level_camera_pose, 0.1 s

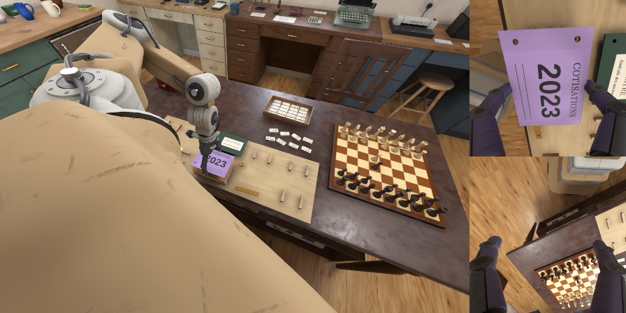R 395 281 -78, 0 100 0, -61 0 79, 126, tips 0 -74 146, 0 74 147. L -88 548 347, 0 100 0, 39 0 92, 99, tips 0 59 146, 0 -57 147. Base. Head 52 56. Camera 632, 0 83 56, 100 0 0
R599570230500600500439500579126t500500500i500500500 L478637337500600500539500592099t500500500i500500500 B500500500 E500500

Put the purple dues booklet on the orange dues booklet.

L478637337500600500539500592084t500482501i500527499
